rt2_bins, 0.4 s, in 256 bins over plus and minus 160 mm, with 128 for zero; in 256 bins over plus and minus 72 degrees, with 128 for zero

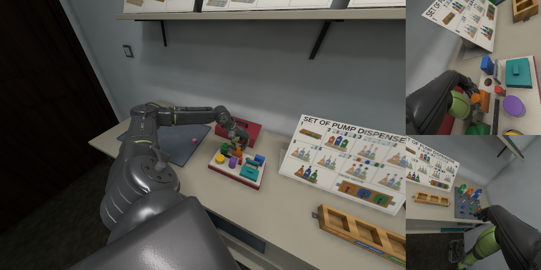R 334 -335 463, -1 0 -100, 100 0 -1, 96, tips 15 -12 123, 21 106 124, 4 106 125, -13 107 122, -28 104 102. L 479 383 90, 0 0 -100, -91 42 0, 15, tips 15 -30 124, 25 -62 126, 6 -60 124, -10 -42 56, -22 -41 51. Base. Head 58 40. Camera 67 72 590, 41 64 -65, 85 -53 0

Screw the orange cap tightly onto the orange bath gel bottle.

0 128 128 128 128 128 128 0 128 128 128 128 128 128 128 128 128 128 128 128 128 128 128 129 128 128 128 128 64 253 128 128 128 128 128 128 128 128 128 128 128 128 128 128 128 128 128 128 128 128
